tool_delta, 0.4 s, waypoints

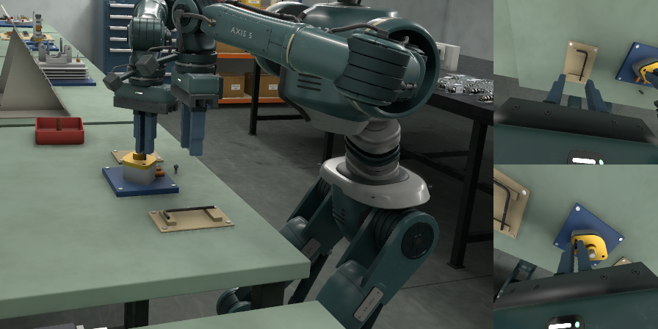R -172 331 1175, 0 100 0, -93 0 37, 8. L -72 278 1018, 0 100 0, -37 0 93, 38. Base. Camera 417, 2 29 96, 100 -7 0

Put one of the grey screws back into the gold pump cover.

R501501509499500501492 L500500500501500500500 B500500500
